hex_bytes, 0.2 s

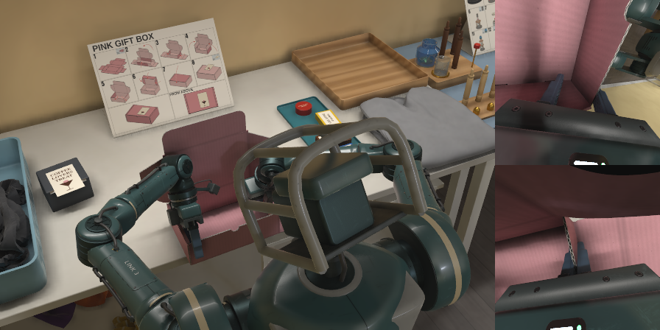R -9 1026 1093, -15 94 32, 91 1 41, 2. L -172 1005 910, 16 86 -48, 37 -51 -78, 51. Base. Camera 1823, -3 63 77, 100 4 0

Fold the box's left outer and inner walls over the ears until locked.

800800800800800800FFF82584676C8C983780EE6E800800800
